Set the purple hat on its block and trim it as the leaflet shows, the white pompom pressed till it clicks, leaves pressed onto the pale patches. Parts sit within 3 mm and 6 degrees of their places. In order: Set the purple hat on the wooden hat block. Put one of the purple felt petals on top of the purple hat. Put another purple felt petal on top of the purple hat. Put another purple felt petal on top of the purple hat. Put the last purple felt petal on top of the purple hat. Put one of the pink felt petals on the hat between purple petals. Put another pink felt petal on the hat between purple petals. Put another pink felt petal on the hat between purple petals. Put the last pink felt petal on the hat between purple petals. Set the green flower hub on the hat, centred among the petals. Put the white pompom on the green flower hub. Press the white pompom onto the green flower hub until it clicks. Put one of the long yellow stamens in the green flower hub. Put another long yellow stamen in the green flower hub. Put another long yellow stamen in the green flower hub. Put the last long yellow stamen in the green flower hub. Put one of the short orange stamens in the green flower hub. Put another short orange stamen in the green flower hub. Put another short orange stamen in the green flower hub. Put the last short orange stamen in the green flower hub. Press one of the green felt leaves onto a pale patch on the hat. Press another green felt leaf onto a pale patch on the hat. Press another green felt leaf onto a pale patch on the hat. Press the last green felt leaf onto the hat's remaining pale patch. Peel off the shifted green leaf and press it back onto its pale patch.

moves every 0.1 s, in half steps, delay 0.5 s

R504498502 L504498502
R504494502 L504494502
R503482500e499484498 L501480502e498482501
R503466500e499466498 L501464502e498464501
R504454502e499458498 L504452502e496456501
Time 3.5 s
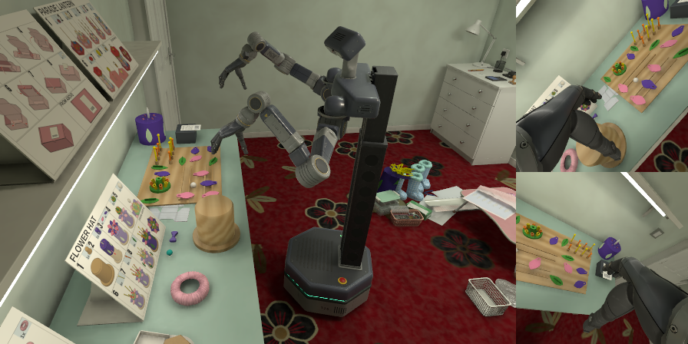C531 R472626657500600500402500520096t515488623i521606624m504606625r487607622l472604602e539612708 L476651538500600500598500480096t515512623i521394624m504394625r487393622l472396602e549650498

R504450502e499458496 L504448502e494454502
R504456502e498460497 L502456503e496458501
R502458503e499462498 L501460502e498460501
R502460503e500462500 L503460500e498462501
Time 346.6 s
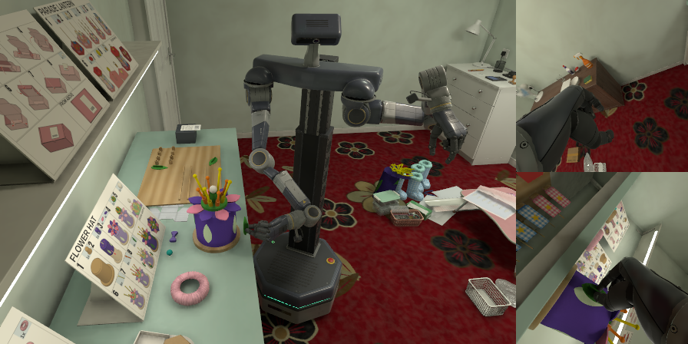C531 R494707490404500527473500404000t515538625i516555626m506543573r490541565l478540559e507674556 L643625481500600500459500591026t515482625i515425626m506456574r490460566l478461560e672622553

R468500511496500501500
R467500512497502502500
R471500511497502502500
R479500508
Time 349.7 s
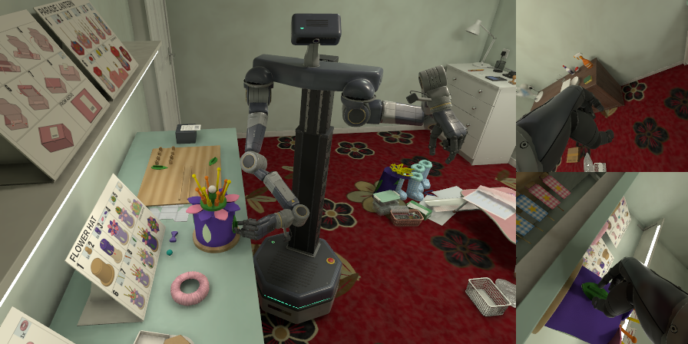C531 R484707493404500528472497404010t515528624i515562626m506544574r490541566l478539560e497678562 L643625481500600500459500591026t515482625i515425626m506456574r490460566l478461560e672622553

Ri500500501
R501498502
R513498498
R525498494
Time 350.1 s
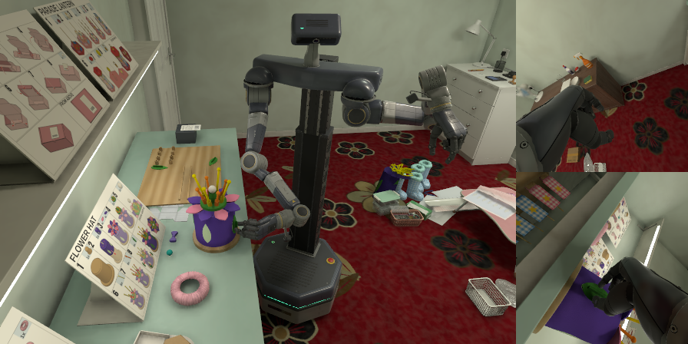C531 R484707493404499528472497404008t515530625i516563625m506544574r490541566l478539560e498678561 L643625481500600500459500591026t515482625i515425626m506456574r490460566l478461560e672622553

R531500495
R530494493499500496500
R523466483495504484500
R515434474489508468500
R509402471483512453500
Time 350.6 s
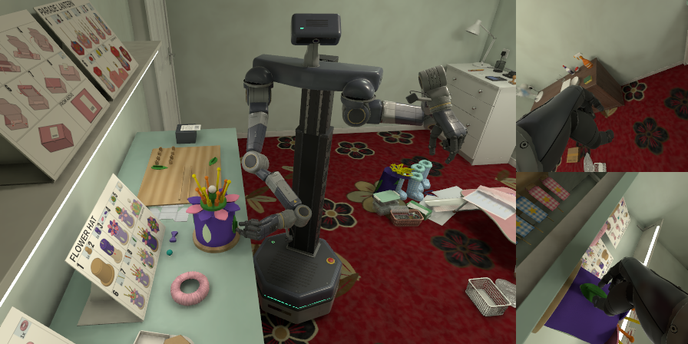C531 R487707492404500528472497404008t515530625i516563626m506544574r490541566l478539560e501677560 L643625481500600500459500591026t515482625i515425626m506456574r490460566l478461560e672622553

R503376478480516445500
R496366491477516442500
R488368504476516443500
R482384516476514451500e499482486
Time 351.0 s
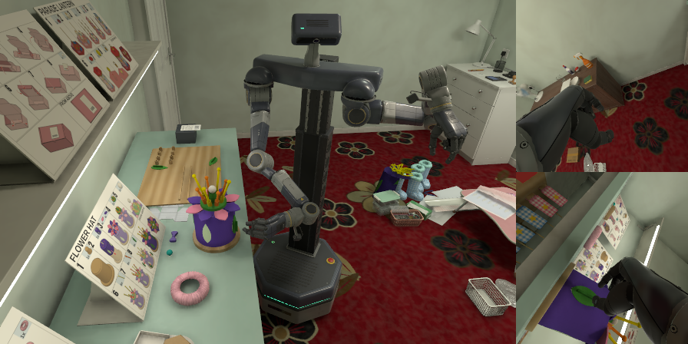C531 R493702488405509530470497405008t515530625i516563626m506544574r490541566l478539560e504675557 L643625481500600500459500591026t515482625i515425626m506456574r490460566l478461560e672622553

R475400523476512458500e532502499
R466408532478514459500e553502501
R452406543475514456500e561490495
R437406553470516452500e562476487
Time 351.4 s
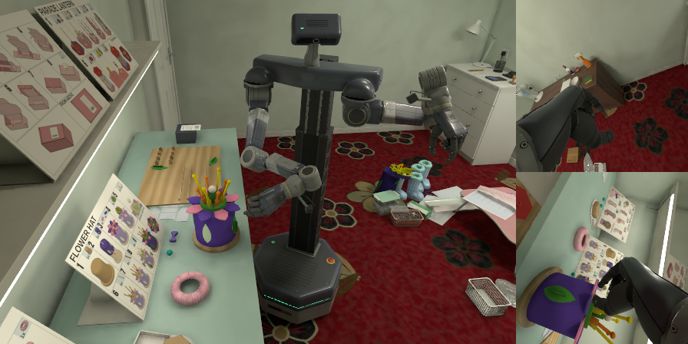C531 R494677484422552535458498409008t515530625i516563626m506544574r490541566l478539560e499667551 L643625480500600500459500591026t515482625i515425626m506456574r490460566l478461560e672622553

R421414565468516449500e553460478
R410426571466516450500e539442472
R404440575468514456500e521432467
R402454579475512466500e504424465
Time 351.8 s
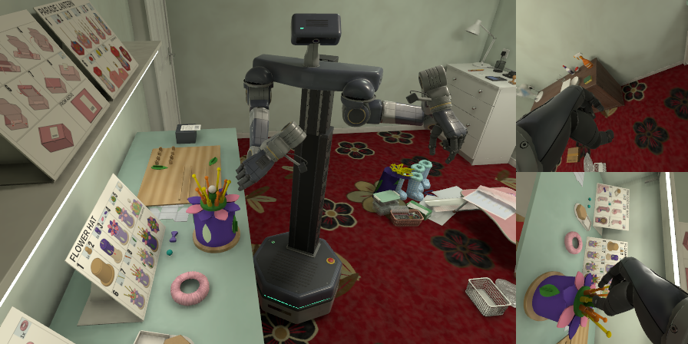C531 R487653491454584527447498415008t515530625i516563626m506544574r490541566l478539560e507665549 L643625481500600500459500591026t515482625i515425626m506456574r490460566l478461560e672622553

R407464586487508482500e492426469
R415468590e481428474
R419468596e471426477
R422470600501500502500e467414479
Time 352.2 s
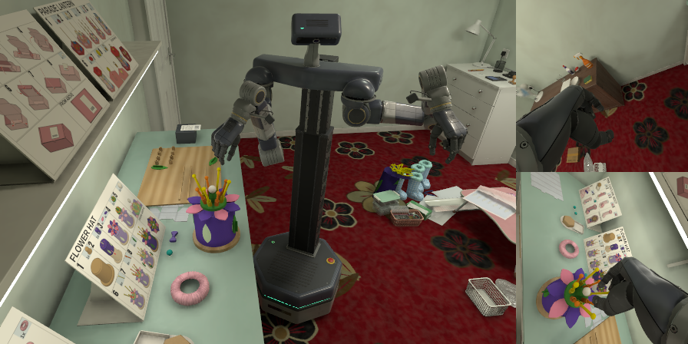C531 R469637505492599506437500422008t515530625i516563626m506544574r490541566l478539560e515653543 L643625481500600500459500591026t515482625i515425626m506456574r490460566l478461560e672622553

R420476601e467398485
R421482595e465394493
R431486578e467404502
R445490557e473424507
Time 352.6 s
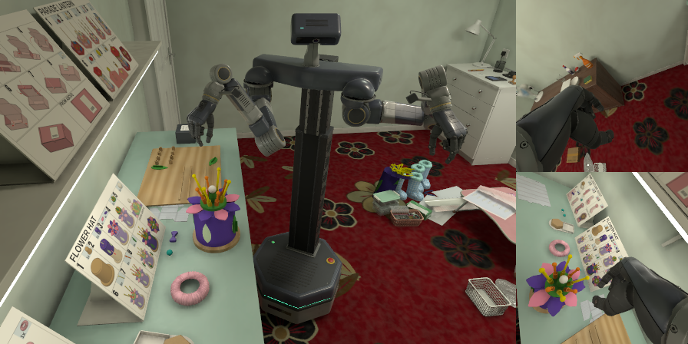C531 R453630521501600500435500424008t515530625i516563626m506544574r490541566l478539560e513640538 L643625480500600500459500591026t515482625i515425626m506456574r490460566l478461560e672622553

R468494531e488462504
hold
hold
hold
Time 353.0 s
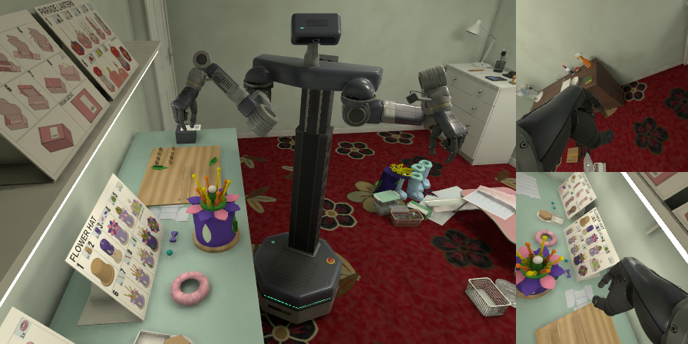C531 R436626542501600499435500424008t515530625i516563626m506544574r490541566l478539560e505619535 L643625481500600500459500591026t515482625i515425626m506456574r490460566l478461560e672622553

hold
B500500495
B500499488
R498500504 B500499480
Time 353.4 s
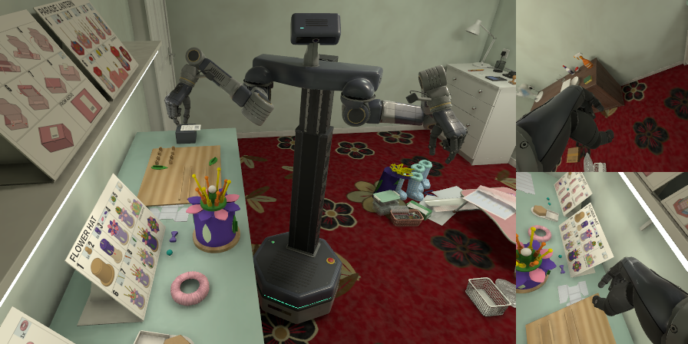C531 R430625547501600500435500424008t515530625i516563626m506544574r490541566l478539560e502608536 L643625481500600500459500591026t515482625i515425626m506456574r490460566l478461560e672622553

B500499473
B499498466
B499498459
R499500506 B499498452
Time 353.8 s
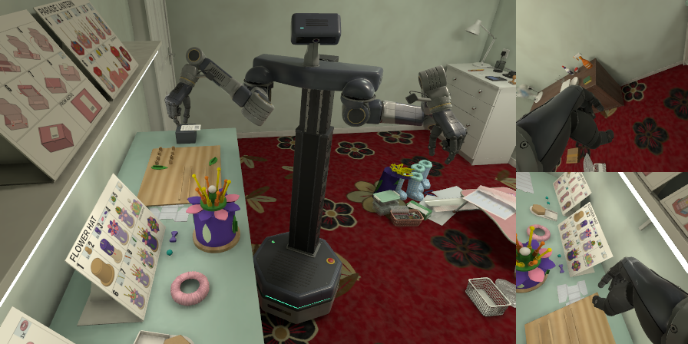C531 R429625549500600500433500426008t515530625i516563626m506544574r490541566l478539560e500608537 L641625479499600500460500592026t515482625i515425626m506456574r490460566l478461560e671622551

B499497446
B499496440
B499497435
B499497431
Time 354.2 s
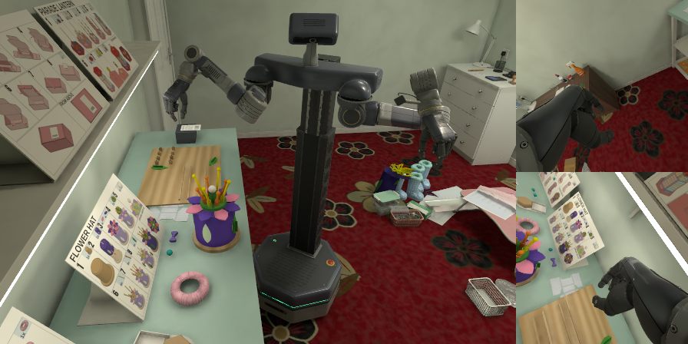C531 R424625564500600500426500433008t515530625i516563626m506544574r490541566l478539560e493608544 L627625472500600500470500595026t515482625i515425626m506456574r490460566l478461560e664622540

B499496427
B499496424
B499496422
B499496421
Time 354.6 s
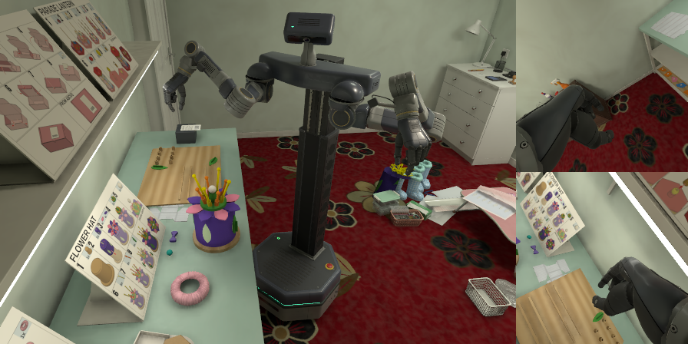C531 R418625586500600500416500445008t515530625i516563626m506544574r490541566l478539560e485608554 L604625464499600500485500599026t515482625i515425626m506456574r490460566l478461560e654622528

B499496420
B499496419
B499496420
B499496422
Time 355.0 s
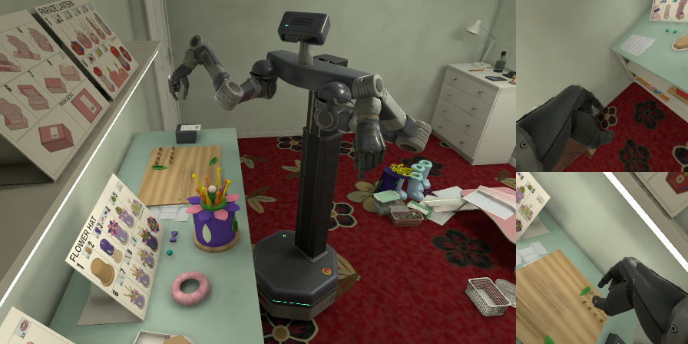C531 R416625620500600500406500466008t515530625i516563626m506544574r490541566l478539560e474608573 L569625458500600500509500600026t515482625i515425626m506456574r490460566l478461560e632622509

B498496424
B498496427
B499496430
B500497435
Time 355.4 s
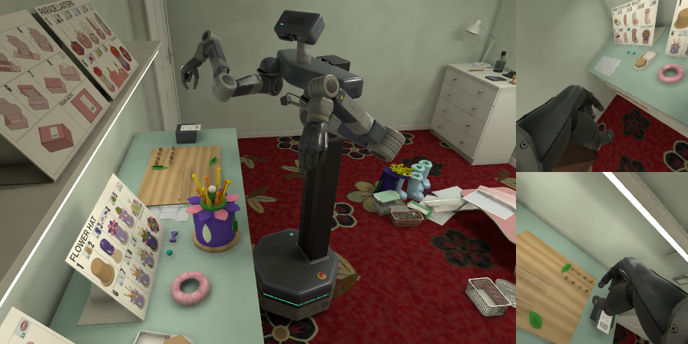C531 R424625661500600500400500494008t515530625i516563626m506544574r490541566l478539560e466608602 L526625463500600500536500593026t515482625i515425626m506456574r490460566l478461560e598622493

B499497440
B499497445
B499498451
B499498458
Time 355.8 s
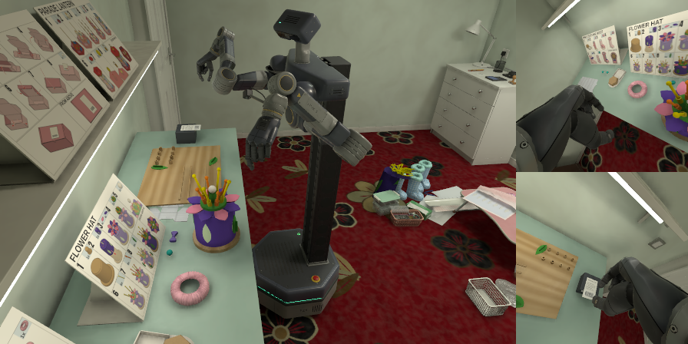C531 R440625692500600500401500517008t515530625i516563626m506544574r490541566l478539560e467608625 L493625475500600500556500583026t515482625i515425626m506456574r490460566l478461560e570622488

B500498464
B500498472
B500499479
B500500487
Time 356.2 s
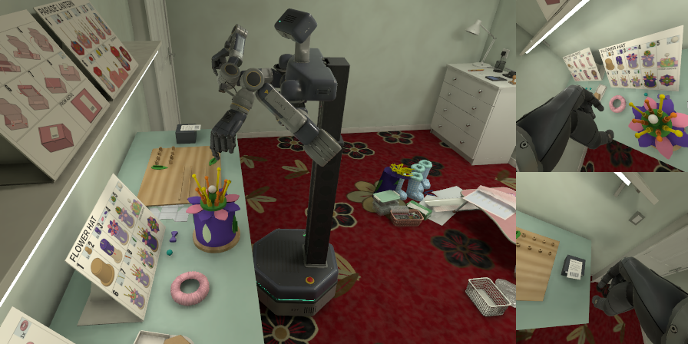C531 R456625712500600500406500533008t515530625i516563626m506544574r490541566l478539560e471608641 L471625490500600500570500572026t515482625i515425626m506456574r490460566l478461560e548622489

B500500494
hold
hold
hold
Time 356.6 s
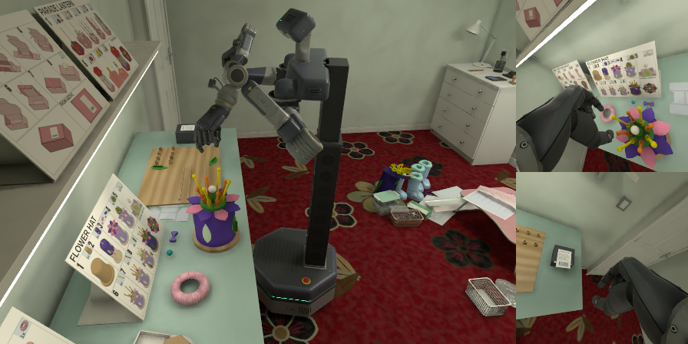C531 R465625722500600500409500542008t515530625i516563626m506544574r490541566l478539560e474608650 L460625499500600500576500565026t515482625i515425626m506456574r490460566l478461560e537622491

hold
L470490510497512500500t500495500i500504500
L435482520495526496500t500494500i500511500
L414486546494536495500t500494500e423470500
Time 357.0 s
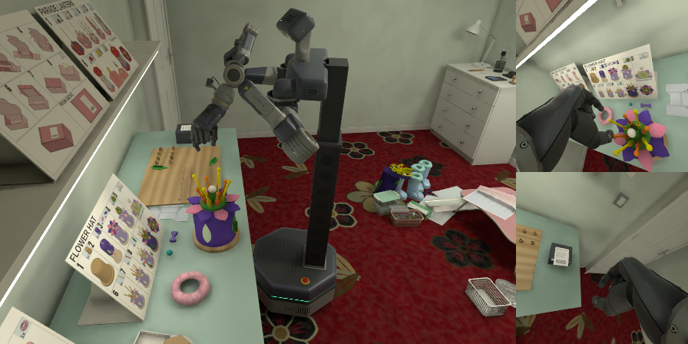C531 R467625722500600500410500543008t515530625i516563626m506544574r490541566l478539560e474608651 L459625500500600500577500564026t515482625i515425626m506456574r490460566l478461560e536622491

L406494574492542496500t500495500i500506500e410472506
L410502593489546498500t500495500i500503500e411482511
L420510601489546498500t500495500e413488517
L429518606490546500500t500499499i500503499m500500499l501500499e417496522
L436524612491546502500t500498500i500501500m499500500l501500500e420500526
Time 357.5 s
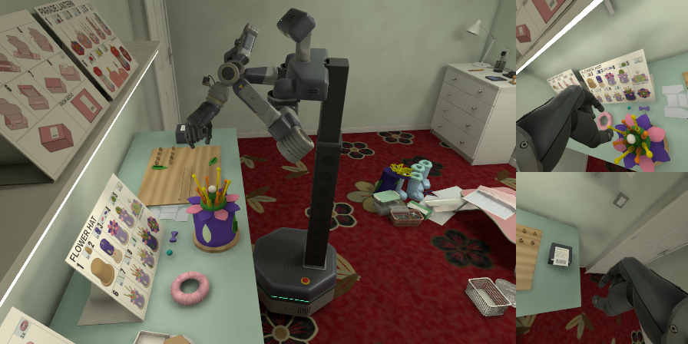C531 R467625722500600500410500543008t515530625i516563626m506544574r490541566l478539560e474609651 L449623503502600498585500553018t515477625i515431626m506456574r490460566l478461560e525618491

L441528613491546502500t500499500
L444532613491546502500i500499500
L447538613490546503500
L451540613491546504500e432514543
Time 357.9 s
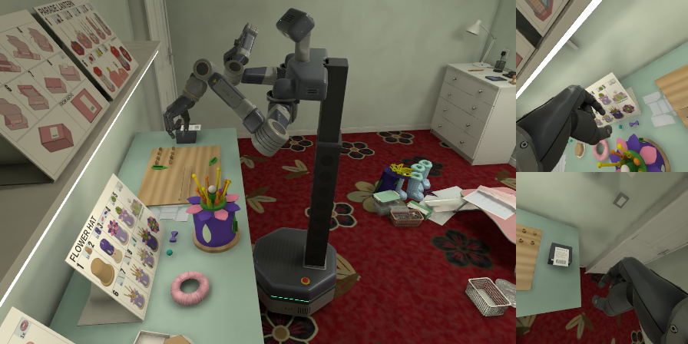C531 R466625723500600500410500543008t515530625i516563626m506544574r490541566l478539560e474608651 L429625523503599489598499521011t515471625i515436626m506456574r490460566l478461560e505614494

L454544613491546504500m501500500e439516542
L456548612492546506500e438518551
L459552610492546506500
L461556608493546508500
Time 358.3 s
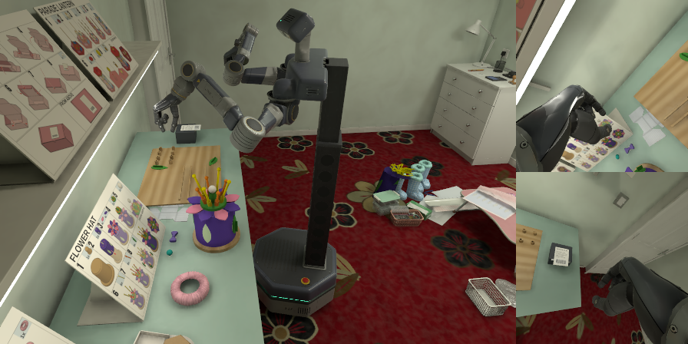C531 R466625722500600500410500543008t515530625i516563626m506544574r490541566l478539560e474608650 L415632547497598482599500485009t515470625i515437625m506456574r490460566l479461560e488616502

L462562607494546509500
L464566603494546509500e460536554
L467570601494546509500e464534556
L469576597494546509500e470542557
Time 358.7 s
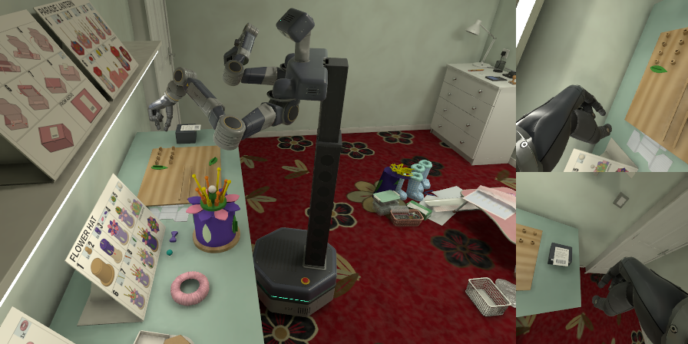C531 R467625723500600500410500543008t515530625i516563626m506544574r490541566l478539560e474608650 L403642572488597477587500451009t515470625i515436625m507456574r490460566l479461560e474620513

L471584593495546511500e475548558
L472588587498546511500e481552559
L475596578498546511500e487556559
L479604570498546511500e492558560
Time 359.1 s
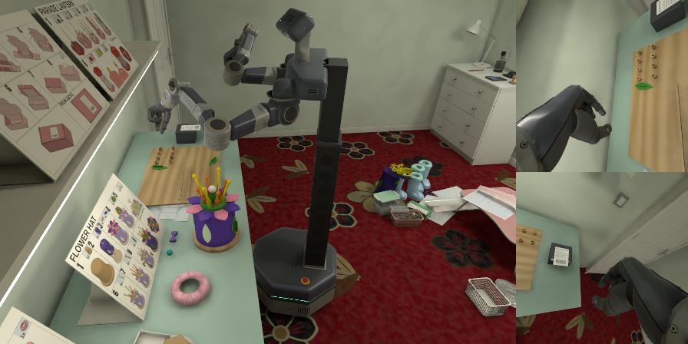C531 R466625723500600500410500543008t515530625i516563626m506544574r490541566l478539560e474608650 L395654593476595478568500427009t515470625i515436625m507456574r490460566l479461560e466626523

L484612559500546510500e501562559
L486614545501546512500
L491600529503538510500
L496580515502528509500
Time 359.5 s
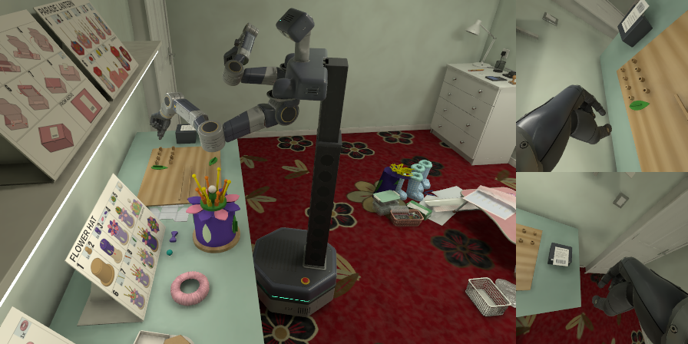C531 R467625723500600500410500543008t515530625i516563626m506544574r490541566l478539560e474608650 L387673614463592485538500407009t515470625i515436625m507456574r490460566l479461560e460635536

L501544504501516504500
hold
hold
hold
